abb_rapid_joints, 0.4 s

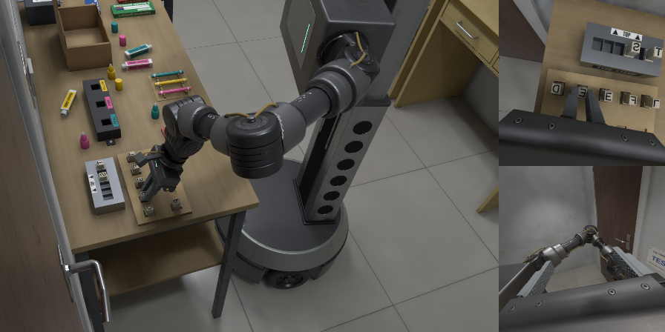R joints 89 20 -37 137 -51 -7 -58, 315 65 495, -4 100 -7, 100 4 6, 110. L joints 102 47 -124 115 -58 -27 -16, 545 350 35, 42 9 -90, 19 -98 -1, 15. Torso joints 655. Base. Camera 535 1114 1070, -20 -62 -76, -98 14 14
T_ROB_R: MoveAbsJ [88.6,20.3,-37.5,137.5,-51.3,-6.7,-58.4], vmax, fine, tool0;
T_ROB_R: g_MoveTo 110.0;
T_ROB_L: MoveAbsJ [102.2,46.8,-123.5,115.0,-58.2,-27.1,-15.5], vmax, fine, tool0;
T_ROB_L: g_MoveTo 14.5;
Set_torso [654.8];
Set_base [0.0,0.0,0.0];

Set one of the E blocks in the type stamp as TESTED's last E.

T_ROB_R: MoveAbsJ [88.6,20.3,-37.4,137.6,-51.3,-6.7,-58.3], vmax, fine, tool0;
T_ROB_L: MoveAbsJ [104.4,46.7,-124.2,115.8,-58.9,-25.8,-14.5], vmax, fine, tool0;
T_ROB_L: g_MoveTo 11.3;
Set_base [0.1,0.0,0.0];
